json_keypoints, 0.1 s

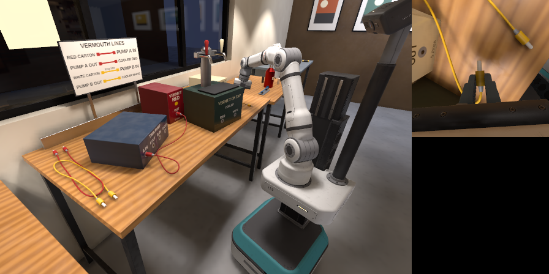R -153 -550 84, 8 -12 -99, -66 73 -14, 15. Base. Camera 866 286 507, -57 -66 -49, -76 65 0
{"arm": {"points": [-162.2, -534.9, 202.4, -141.1, -562.2, 86.2, -164.1, -536.9, 81.2]}, "base": [0.0, 0.0, 0.000]}

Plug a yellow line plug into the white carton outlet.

{"arm": {"points": [-158.0, -535.9, 197.0, -139.3, -563.0, 81.1, -156.3, -552.1, 77.7]}}
